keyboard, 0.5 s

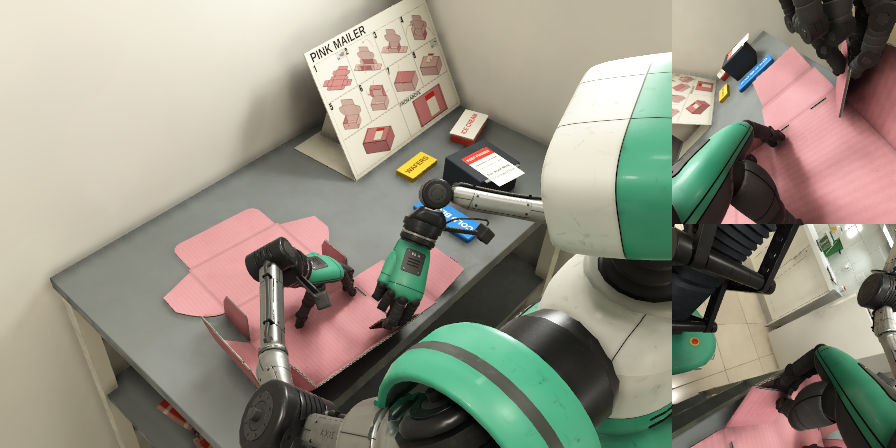R 99 912 772, -31 95 -1, -18 -6 -98, 0, tips 11 42 123, 25 48 124, 7 57 127, -10 43 56, -22 42 51. L -15 969 849, -1 100 6, -73 4 -69, 96, tips 12 15 121, 24 -106 124, 6 -106 125, -10 -40 66, -22 -39 59. Base. Camera 983, 0 67 74, 100 0 0

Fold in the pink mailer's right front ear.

R> a1 r10 w28 k2 e23 j2 L> x5 thumb 2 1 0 middle 1 0 1
